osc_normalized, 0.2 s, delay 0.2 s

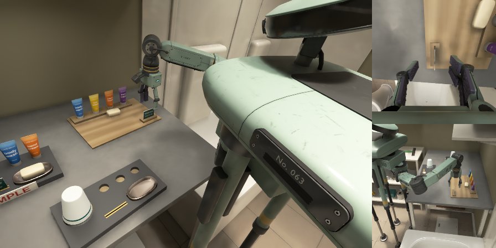R 661 141 939, -1 0 -100, 92 38 -1, 71. Base. Camera -92 371 1408, 70 -41 -58, -40 -90 14

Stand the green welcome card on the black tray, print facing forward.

[0.000, 0.003, -0.004, 0.000, 0.000, 0.000, -0.18, 0.000, 0.000, 0.000]
